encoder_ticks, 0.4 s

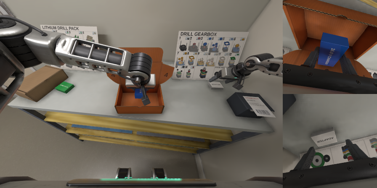R joints 95 65 -117 73 -89 43 -163, 557 -484 923, 45 -4 -89, 11 99 1, 85. L joints 96 16 -103 110 -116 80 -82, 437 3 981, 45 0 -89, 1 100 0, 54. Torso joints 451. Base. Head 0 50. Camera 117 0 1319, 64 0 -77, 0 -100 0
3131,2787,716,2882,1038,2538,196,85,3137,2230,877,3304,727,2963,1119,54,451,0,0,2048,2048,2616

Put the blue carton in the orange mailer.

3100,2763,726,2818,1074,2525,150,85,3124,2215,869,3290,712,2956,1126,52,451,0,0,2048,2049,2615
